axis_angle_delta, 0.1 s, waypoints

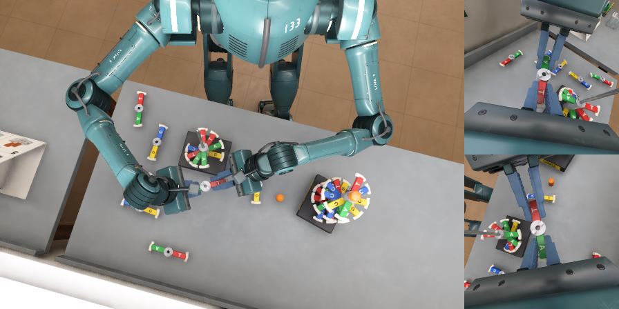R 489 -179 187, -12 46 -88, 97 25 0, 15. L 473 -119 189, 20 -76 -62, -97 -26 -1, 15. Base. Camera 584 -87 1110, -20 1 -98, 0 100 1

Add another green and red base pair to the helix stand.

right position: 0.0 0.0 0.0; rotation: -0.09 0.16 0.98 1.0; gripper: 3.0
left position: -0.1 0.1 0.1; rotation: -0.98 0.17 0.09 0.5; gripper: 0.0
base: 0.0 0.0 0.0
